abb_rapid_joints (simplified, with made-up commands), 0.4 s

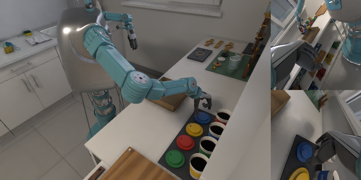R joints 52 70 -69 91 44 -37 25, 521 -466 72, 6 -25 -97, 98 18 2, 46, tips 15 5 125, 15 89 125, 6 44 74. L joints 23 76 -29 129 96 -59 -41, 327 248 164, 0 0 -100, -18 98 0, 29, tips 15 -25 124, 21 -69 125, 4 -69 125. Torso joints 328. Base. Camera 53 -985 743, 16 76 -63, 96 -27 -7
T_ROB_R: MoveAbsJ [52.0,70.4,-68.6,91.3,43.7,-37.3,25.2], v10, fine, tool0;
T_ROB_R: g_MoveTo 45.7;
T_ROB_R: Set_thumb [15.4,5.5,124.8];
T_ROB_R: Set_index [15.3,88.5,125.5];
T_ROB_R: Set_middle [6.1,43.7,74.4];
T_ROB_L: MoveAbsJ [22.7,76.4,-29.3,129.5,95.5,-59.5,-41.3], v10, fine, tool0;
T_ROB_L: g_MoveTo 29.3;
T_ROB_L: Set_thumb [14.7,-24.8,124.4];
T_ROB_L: Set_index [21.2,-69.0,125.0];
T_ROB_L: Set_middle [3.8,-69.2,125.1];
Set_torso [328.0];
Set_base [0.0,0.0,0.0];

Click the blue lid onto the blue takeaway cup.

T_ROB_R: MoveAbsJ [48.8,66.3,-69.1,84.9,40.4,-32.7,26.1], v100, fine, tool0;
T_ROB_R: Set_thumb [15.3,5.3,124.8];
T_ROB_R: Set_index [15.4,88.8,125.5];
T_ROB_R: Set_middle [5.9,43.8,74.8];
T_ROB_L: MoveAbsJ [22.6,76.5,-29.2,129.6,95.6,-59.3,-41.3], v10, fine, tool0;
T_ROB_L: g_MoveTo 29.6;
T_ROB_L: Set_thumb [14.9,-24.6,124.4];
T_ROB_L: Set_index [21.3,-69.0,125.0];
T_ROB_L: Set_middle [3.8,-69.1,125.1];
Set_base [0.1,-0.1,0.0];
